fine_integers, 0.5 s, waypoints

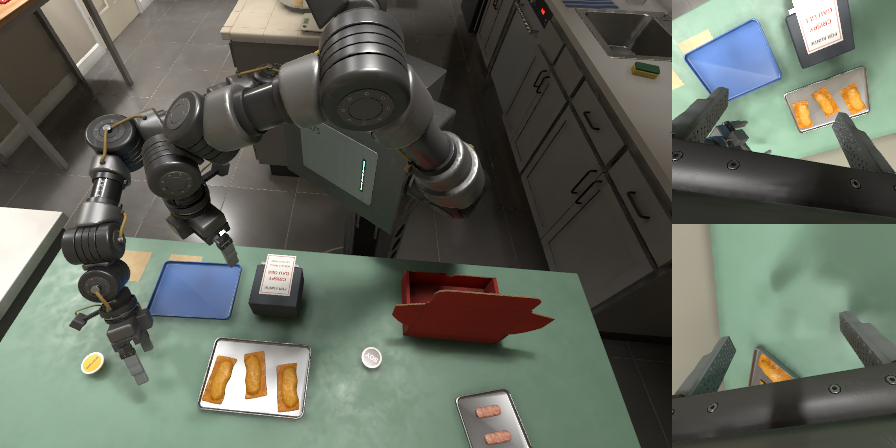R 695 -85 65, 30 51 -80, -31 -74 -59, 110. L 455 -50 298, 0 0 -100, 0 100 0, 110. Base. Camera 583 358 866, -46 -36 -81, -63 77 2
69490,-8537,6459,-24669,5235,-2639,11000,45457,-5009,29760,7,-31410,-13,11000,0,0,0

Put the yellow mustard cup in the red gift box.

75038,-17845,9013,-29932,2418,-6492,11000,45417,-5104,29768,9,-31410,-12,11000,-10,0,2
